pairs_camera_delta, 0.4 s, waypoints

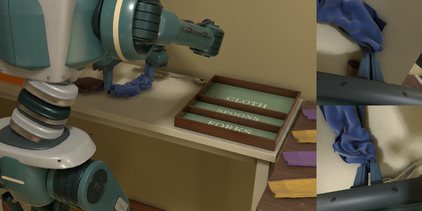R -36 -95 1685, -19 83 53, -63 -52 58, 6. L -168 -66 1607, -2 89 45, -43 40 -81, 2. Base. Camera 719, 1 -89 -46

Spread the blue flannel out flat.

R: position x=-1 y=+1 z=-1 grip=+16 | L: position x=+0 y=+0 z=+0 rotation rx=+0.0 ry=+0.1 rz=+0.0 grip=-2 | base forward=+0 left=+0 turn_left=+0.0
